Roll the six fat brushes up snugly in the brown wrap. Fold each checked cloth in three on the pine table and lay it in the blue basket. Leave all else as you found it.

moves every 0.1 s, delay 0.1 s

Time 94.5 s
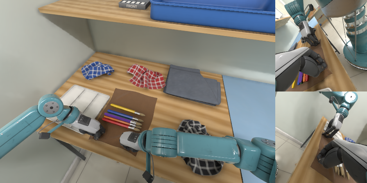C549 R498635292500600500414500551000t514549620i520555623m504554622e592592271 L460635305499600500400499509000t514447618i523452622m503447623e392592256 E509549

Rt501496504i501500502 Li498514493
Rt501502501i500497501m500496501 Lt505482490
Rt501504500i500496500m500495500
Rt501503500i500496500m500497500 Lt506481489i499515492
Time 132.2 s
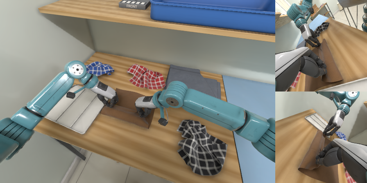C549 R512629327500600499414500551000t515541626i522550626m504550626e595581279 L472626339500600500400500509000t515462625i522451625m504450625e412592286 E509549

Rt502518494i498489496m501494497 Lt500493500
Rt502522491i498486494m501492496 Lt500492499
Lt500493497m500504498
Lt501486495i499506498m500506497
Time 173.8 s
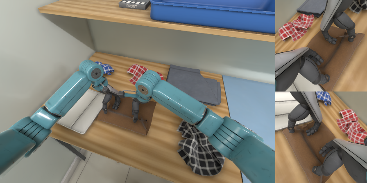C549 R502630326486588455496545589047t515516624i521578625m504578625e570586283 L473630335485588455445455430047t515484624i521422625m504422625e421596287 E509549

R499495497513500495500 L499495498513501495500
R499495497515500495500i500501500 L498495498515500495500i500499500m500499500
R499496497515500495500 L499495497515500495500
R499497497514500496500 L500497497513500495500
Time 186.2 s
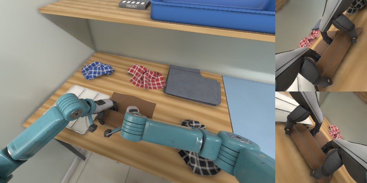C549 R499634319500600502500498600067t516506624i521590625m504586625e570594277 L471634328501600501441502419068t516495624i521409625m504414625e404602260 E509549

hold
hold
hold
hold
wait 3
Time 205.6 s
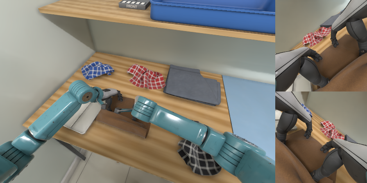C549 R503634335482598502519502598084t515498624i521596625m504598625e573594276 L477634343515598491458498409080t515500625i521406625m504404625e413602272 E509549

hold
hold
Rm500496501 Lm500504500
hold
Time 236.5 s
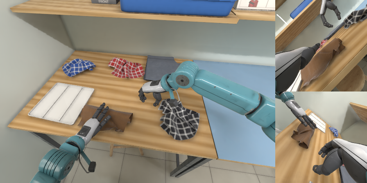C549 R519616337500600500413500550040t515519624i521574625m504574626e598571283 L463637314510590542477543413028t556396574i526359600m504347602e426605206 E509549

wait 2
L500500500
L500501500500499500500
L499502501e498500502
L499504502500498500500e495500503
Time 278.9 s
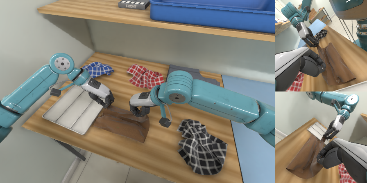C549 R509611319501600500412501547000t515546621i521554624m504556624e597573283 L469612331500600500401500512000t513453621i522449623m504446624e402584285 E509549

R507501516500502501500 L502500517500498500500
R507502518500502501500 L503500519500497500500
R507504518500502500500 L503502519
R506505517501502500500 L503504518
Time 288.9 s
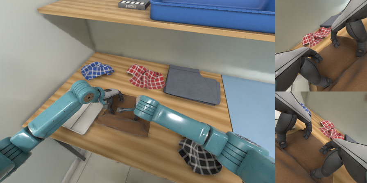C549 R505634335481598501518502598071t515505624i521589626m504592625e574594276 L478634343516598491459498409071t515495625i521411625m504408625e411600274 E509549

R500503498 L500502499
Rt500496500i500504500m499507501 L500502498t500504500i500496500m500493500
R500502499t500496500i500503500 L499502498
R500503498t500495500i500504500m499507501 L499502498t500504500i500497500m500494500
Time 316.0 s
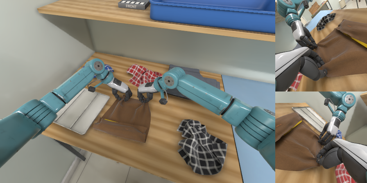C549 R515630348500600500414500550000t516544622i522557625m504554623e585577286 L484635355500600501400500508008t516460621i521439623m504436624e427586298 E509549

L499503500i500504499
L499503500t500500501i500502500
L498504500t500503502i500500501m500501501
L498504500t499505502i500498501
Lt499505502i500497502
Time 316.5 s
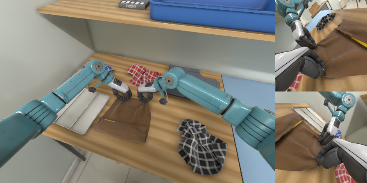C549 R515630348500600500414500550000t516544622i522557625m504554623e585577286 L485635355501600501400500508005t516460622i521443623m504438624e427587298 E509549

Lt499505502
L498505500
Lt500505501i500496501m500500501
L499505500t500505502i500495502m500499501
Lt500501501i500498501
L499505500t500494499i500502500m500501500
L499505500t501490497i500505498m500503499
Lt501487495i500508497m500505498
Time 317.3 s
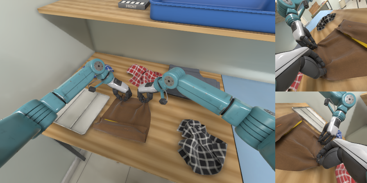C549 R515630348500600500414500550000t516544622i522557625m504554623e585577286 L485635355500600501400500508005t516460623i521442624m504438624e428586299 E509549

Lt501490496i500507498
hold
L499504500
Lt501490496m500501500
Li499508497
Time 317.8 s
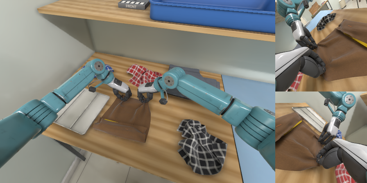C549 R515630348500600500414500550000t516544622i522557625m504554623e585577286 L485635355500600501400500508000t515456622i521444624m504443623e428586299 E509549

Lm500501500
Lm500501500
L499504500
Lm500501500
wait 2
R500499500 L499503500t502489496
R499499500t501513495 L499501499i500509497
R499497500i498488496 L499498499t502488495m500501499
R498496500 L499495499m500502500
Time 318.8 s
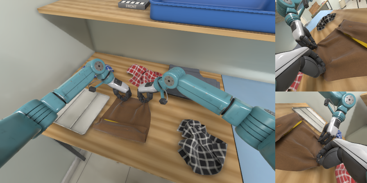C549 R514629348500600500414500550000t516545622i522557625m504554623e585577286 L485635355500600500400500508000t515456622i521443624m504443623e427586298 E509549

R498495499 L500492499i499510497
R497494498 L500490498499500500500
R498494499m501496499 L499490497i499510496m500502499
R498494499 L499490497t502488496i499510496
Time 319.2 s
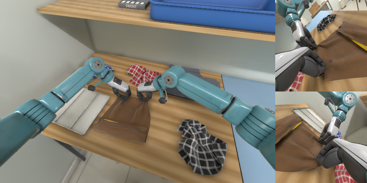C549 R513627348500600500413500550000t515544622i520557625m504554623e585576286 L485632354500600500400500508000t515455621i521444625m504444624e426586298 E509549

R498494498 L499491497
R499494498t502514494i500488495 L499491497
R499494498 L498491497t503488495i499510496m500503499
R498494498 L498491497i499511496
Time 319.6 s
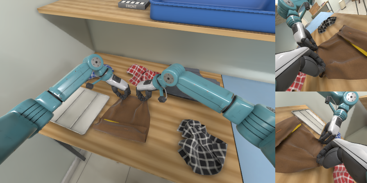C549 R513624347500600500414500550000t515544623i521556625m505554624e586575287 L484628353500600500400500508000t514454622i521444624m504444623e424585298 E509549

R498494498 L499491497
R499495498 L500492497
R500496499 L499495498
L499497498
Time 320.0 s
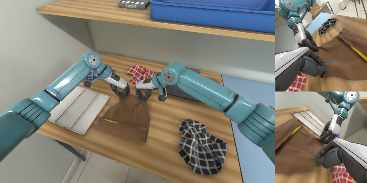C549 R512622346500600500413500550000t516544623i522556625m505554624e586574287 L484624352500600500400500508000t514454622i521445625m504444624e423585298 E509549

R499499500
L500499500
hold
hold
hold
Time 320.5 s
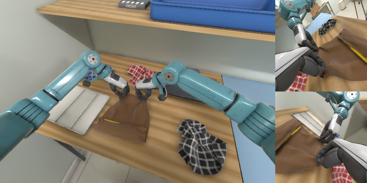C549 R512622346500600500414500550000t516544623i522556625m505554624e586574287 L484623351500600500400500508000t514454622i521445625m504444624e422585298 E509549

hold
R500498499 L500498499
R499496497 L499496498
R499492496 L498493496
R498489494 L498490495
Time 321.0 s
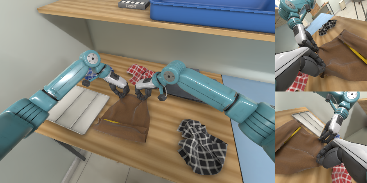C549 R512620345500600500413500550000t516544623i522556625m505554624e587574287 L483622350500600500400500508000t514454622i521445625m504444624e421584298 E509549

R497487493 L497487494
R496486492 L497486493
R496486491 L497486492
R496486490 L497486492500501500500
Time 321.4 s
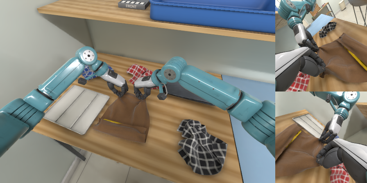C549 R510613341500600500414500550000t516544623i522556625m505554624e588572287 L482615347500600500400500508000t514454622i521445625m504444624e419583297 E509549

R496487489 L496487491
R496488489 L496487490
R495488488e504494501 L496489489
R495488488e504494501 L496490488
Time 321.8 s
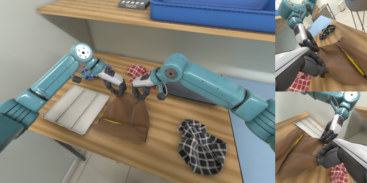C549 R508608337500600500414500550000t516544623i522556625m505554624e590570287 L480610343500600500400500509000t514454622i521445625m504444624e415583296 E509549

R495490487e503496500 L495490487
R495491487 L495490487
R495491486 L495491488
R495491486 L495492487
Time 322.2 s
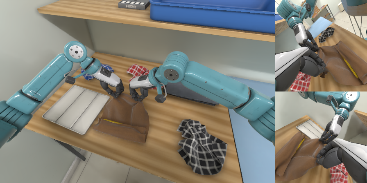C549 R506605331500600500414500550000t516544623i522556625m505554624e591569288 L478606338500600500400500509000t514454622i521445625m504444624e411582294 E509549

R495492485 L495493486
R495493485 L495494485
R494495484 L494495485
R494495484 L494495485
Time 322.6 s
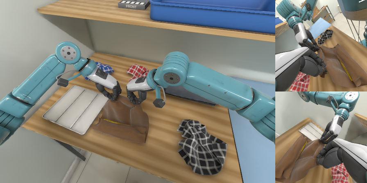C549 R504601324500600500414500550000t516544623i522556625m505554624e591569288 L476603331500600500400500509000t514454622i521445625m504444624e407582291 E509549

R494496484 L495496485
R495497484 L495497485
R495498485499500501500 L495498486
R495499487 L496498488
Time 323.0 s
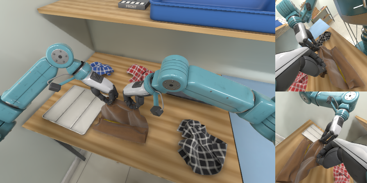C549 R502600317499600500414500550000t516544623i522556625m505554624e591570287 L474602325500600500400500509000t514454622i521445625m504444624e402582287 E509549

R497499490 L497499491
R498499493 L498500494
R499500497 L499500497
hold
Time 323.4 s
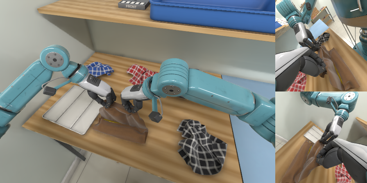C549 R501600315499600500414500550000t516544623i522556625m505554624e591570287 L473602322500600500400500509000t514454622i521445625m504444624e400582285 E509549

hold
hold
R499500501 L500500501
R499500502 L499500502500499500500 B498500499
R498500504500499500500 L498500504 B496500497
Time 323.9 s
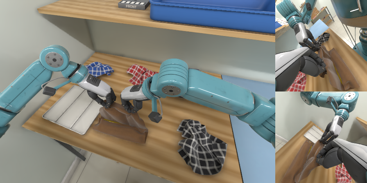C549 R500600315499600499414500550000t516544623i522556625m505554624e590570287 L473602323500600500400500508000t514454622i521445625m504444624e400582285 E509549

R497499506 L497500505 B494500496
R497499508500499500500 L496500506501499500500 B492499495
R496500510500498500500 L495500508 B490499493
R495500511 L495500510500498500500 B489499492
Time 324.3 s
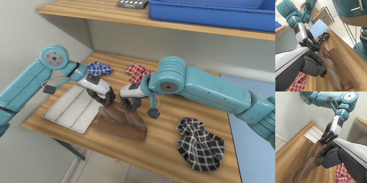C549 R499600318499600499412500548000t516544623i522556625m505554624e588569288 L471602326500600500400500507000t514454622i521445625m504444624e400581286 E509549

R494500513501498500500 L494500511500498500500 B488500491
R494500514 L493500512500498500500 B486500491
R493500514500498500500 L493499512500498500500 B485499490
R493499514500498500500 L493499512500498500500 B485499490
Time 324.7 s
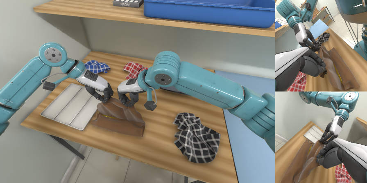C549 R497600324500600500411500546000t516544623i522556625m505554624e585568290 L468602331500600500400500504000t514454622i521445625m504444624e401580287 E509549

R493500515500498500500 L493500513500498500500 B485499490
R493500516500498500500 L491501514500497500500 B485499489
R492499515500498500500 L492500513501497500500 B485499489
R493500515501498500500 L493499512501498500500 B485499490
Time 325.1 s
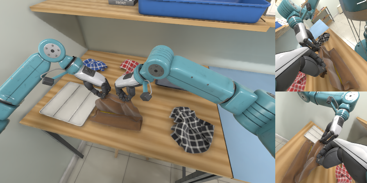C549 R494600330500600499410500543000t516544623i522556625m505554624e580567291 L465602336500600500400500501000t514454622i521445625m504444624e401579287 E509549

R493500514501498500500 L492500512500498500500 B486500491
R493500512500498500500 L493500511500498500500 B487500491
R494500511500498500500 L493500510 B489499492
R495500510 L495500508500499500500 B490499493
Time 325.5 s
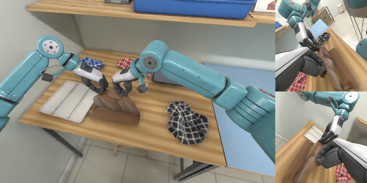C549 R490600336500600499408500540000t516544623i522556625m505554624e574565293 L462602341500600500400500498000t514454622i521445625m504444624e401579289 E509549

R496500509500499500500 L496500507500498500500 B492500494
R496500506 L496500506 B493500496
R497500505 L497500504 B495500497
L499500502
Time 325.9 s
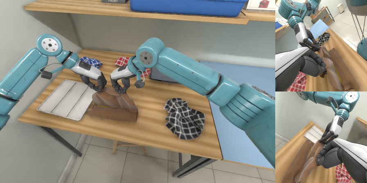C549 R489600339500600499408500539000t516544623i522556625m505554624e571564294 L461602343500600500400500496000t514454622i521445625m504444624e402578289 E509549

hold
hold
hold
hold
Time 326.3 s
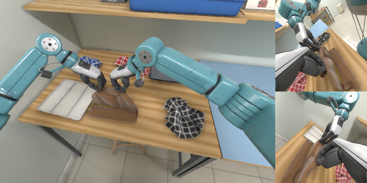C549 R489600339500600499408500539000t516544623i522556625m505554624e571564294 L460602344500600500400500496000t514454622i521445625m504444624e401578290 E509549

R500500500
hold
R500500499 L500500499
R499500497 L499500497
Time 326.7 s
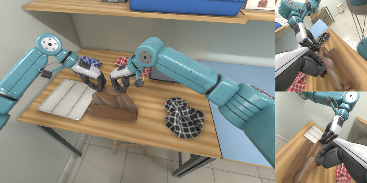C549 R489600339500600499408500539000t516544623i522556625m505554624e571564294 L460602343500600500400500496000t514454622i521445625m504444624e401578289 E509549

R499501493 L499501494
R498502490 L498502491
R498502487 L498502488
R497503485 L497502485
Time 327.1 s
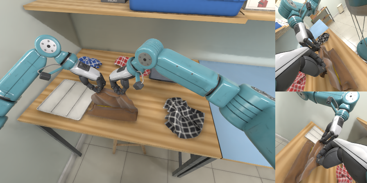C549 R488600335500600500408500539000t516544623i522556625m505554624e572566294 L460602340500600500400500496000t514454622i521445625m504444624e399578287 E509549

R497503483 L497503484
R497504483 L497504485
R497506484 L498505485
R497508485 L498507486
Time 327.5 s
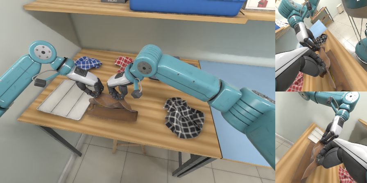C549 R487602328500600500408500539000t516544623i522556625m505554624e574568292 L458604333500600501400500496000t514454622i521445625m504444624e395579282 E509549

R497508485 L497508486
R497509485 L497509486
R498510485 L498510487
R498510486 L498510488
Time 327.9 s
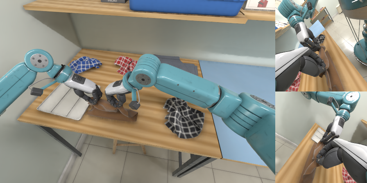C549 R486606322500600500408500539000t516544623i522556625m505554624e575571291 L457608327500600500400500496000t514454622i521445625m504444624e391579276 E509549

R497511487 L498511488
R497512488 L497512489
R498513489 L497512490
R498514489 L499512490
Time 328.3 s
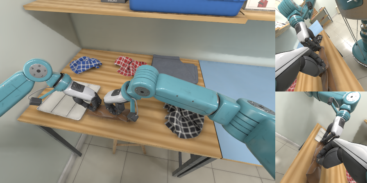C549 R484611316500600499408500539000t516544623i522556625m505554624e576575289 L456613323500600500400500496000t514454622i521445625m504444624e388580271 E509549

R498514490 L499513490
R499515490 L498514492
R499516492 L498515493
R499516493 L499515494
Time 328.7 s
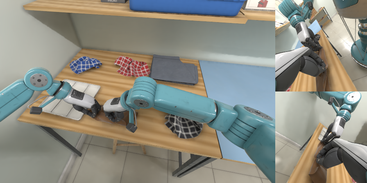C549 R484617313500600500408500539000t516544623i522556625m505554624e576579287 L456618319500600500400500496000t514454622i521445625m504444624e387580267 E509549

R499516494 L499515494
R499517495 L499515495
R499517496 L499516496
R499517497 L500516497
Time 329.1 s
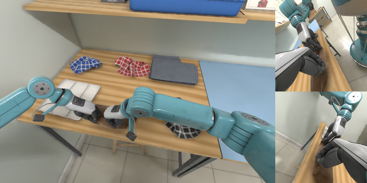C549 R483624310500600499408500539000t516544623i522556625m505554624e576583284 L455624317500600500400500496000t514454622i521445625m504444624e386582264 E509549

R500517497e501504497 L500516498
R500515498 L500514499
R500512500 L500512499
R500509500 L500508499
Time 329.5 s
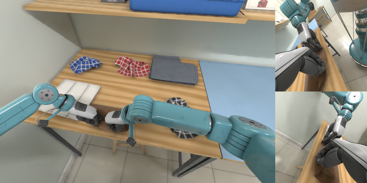C549 R483631309500600499408500539000t516544623i522556625m505554624e576585283 L455631316500600500400500496000t514454622i521445625m504444624e387584263 E509549

R500505499 L500505500
R500503500
R500501500
hold
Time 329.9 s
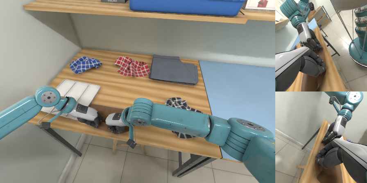C549 R483633310500600499408500539000t516544623i522556625m505554624e576586283 L455633316500600500400500496000t514454622i521445625m504444624e387584263 E509549

hold
hold
hold
hold
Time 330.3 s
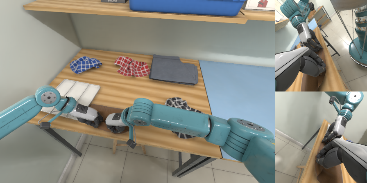C549 R483633309500600499408500539000t516544623i522556625m505554624e576586283 L455633316500600500400500496000t514454622i521445625m504444624e387584263 E509549

hold
hold
hold
hold
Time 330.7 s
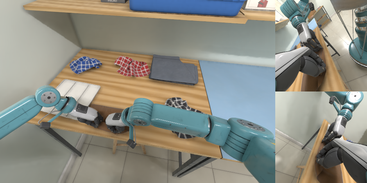C549 R483633309500600499408500539000t516544623i522556625m505554624e576586283 L455633316500600500400500496000t514454622i521445625m504444624e387584263 E509549

hold
hold
hold
hold
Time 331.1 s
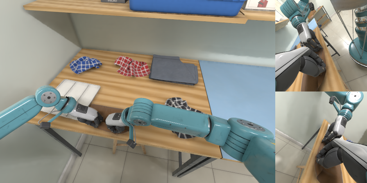C549 R483633309500600499408500539000t516544623i522556625m505554624e576586283 L455633316500600500400500496000t514454622i521445625m504444624e387584263 E509549

hold
hold
Rt501508497i499492497m500499500 Lt502494497i499507497m500501500
Rt500495500i499501499m499506501 Lt501506501i500498500m500495501
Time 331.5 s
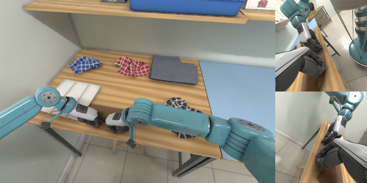C549 R483633309500600499408500539000t516544623i522556625m505554624e576586283 L455633316500600500400500496000t514454622i521445625m504444624e387584263 E509549

Rt499486501i499508500m499510501 Lt501516502i500491500m500491501
Rt500484502i500509500m500511501 Lt501518502i500490501m500491501
Rm500506501 Li500492501
Rt500495501 Lt500505501
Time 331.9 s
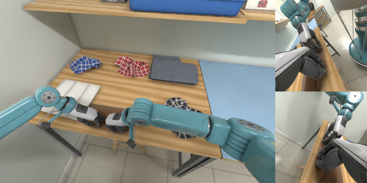C549 R483633309500600499408500539018t515531624i521564625m504564625e576586283 L455633316500600500400500496018t515469624i521436625m504436625e387584263 E509549

Li500499500
hold
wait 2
R500496498t500496500i500504501m500504500 L498497498t500504500i500496500m500496500
R500492496501501500500t500491500i500509501m500510500 L497492496500499500500t500510500i500490500m500490500
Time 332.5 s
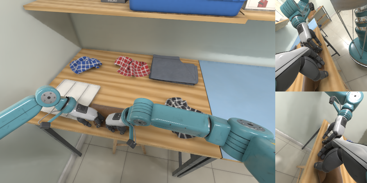C549 R483632309500600499408500539024t515528625i521567625m504566626e576585283 L455632316500600500400500496024t515473625i521434625m504434625e387584262 E509549

R501484497501503500500t500486500i500514500m500515500 L496484497500496500500t500515500i500486500m500485500
R503478499500506500500t500483500i500516500m500517500 L497479499499494500500t500517499i500483500m500483500
R504478503500509500500t500482500i500517500m500517500 L498478503499491500500t500518499i500483500m500483500
R503482506500511500500t500482500i500517500m500517500 L499481506499489500500t500518500i500483500m500483500
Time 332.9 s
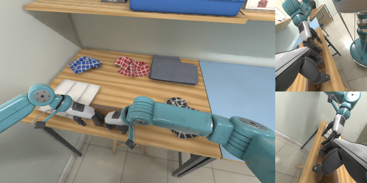C549 R484625308500600500411500545055t515512625i521582626m504583626e577584284 L454625315500600500401500490056t515488624i521417625m504417625e384579262 E509549

R502488508499512501500 L500488508499488499500
R502494510498512501500 L501494509498487499500
R502497511498513501500 L501497510498487499500
R501498511499513502500 L502497510499487499500
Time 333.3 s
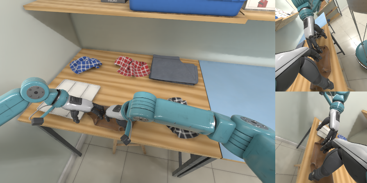C549 R485621313498600498422500562085t515497625i521596626m504597626e576584284 L454621319501600497405500469086t515504625i521403625m504403625e384579262 E509549

R501498510499513502500 L501497510499487499500
R502497510499513501500 L501497509498487499500
R502497510499513501500 L502498510498487499500
R502498511499513501500 L502498510498487499500
